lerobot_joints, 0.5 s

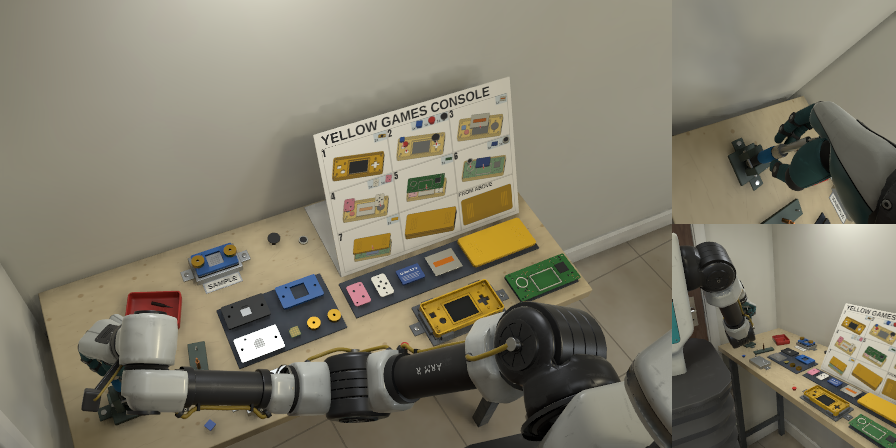R joints 31 18 83 -6 -85 37, 562 -428 935, -1 0 -100, 72 -69 -1, 22, tips 15 28 124, 24 65 125, 6 65 125, -10 42 57, -22 42 52. Torso joints 381. Base. Camera 361 111 1993, -16 -57 -80, -97 22 4
{"j1.pos": 31.4, "j2.pos": 18.4, "j3.pos": 82.7, "j4.pos": -6.4, "j5.pos": -84.7, "j6.pos": 37.3, "grip.pos": 23, "thumb_x.pos": 15.0, "thumb_y.pos": 28.0, "thumb_z.pos": 123.6, "index_x.pos": 23.7, "index_y.pos": 64.8, "index_z.pos": 124.9, "middle_x.pos": 5.7, "middle_y.pos": 65.2, "middle_z.pos": 124.8, "ring_x.pos": -9.6, "ring_y.pos": 41.8, "ring_z.pos": 57.2, "little_x.pos": -22.2, "little_y.pos": 41.6, "little_z.pos": 51.9, "t1.pos": 380.5, "forward.pos": 0.0, "left.pos": 0.0, "turn_left.pos": 0.0}

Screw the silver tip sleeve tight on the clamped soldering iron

{"j1.pos": 31.4, "j2.pos": 34.0, "j3.pos": 81.5, "j4.pos": 44.3, "j5.pos": -78.4, "j6.pos": -19.9, "grip.pos": 27, "thumb_x.pos": 14.9, "thumb_y.pos": 25.8, "thumb_z.pos": 124.4, "index_x.pos": 23.7, "index_y.pos": 67.0, "index_z.pos": 125.0, "middle_x.pos": 6.4, "middle_y.pos": 67.2, "middle_z.pos": 124.9, "ring_x.pos": -9.6, "ring_y.pos": 40.5, "ring_z.pos": 64.4, "little_x.pos": -20.8, "little_y.pos": 38.9, "little_z.pos": 59.4, "t1.pos": 380.6, "forward.pos": 0.0, "left.pos": 0.0, "turn_left.pos": 0.0}
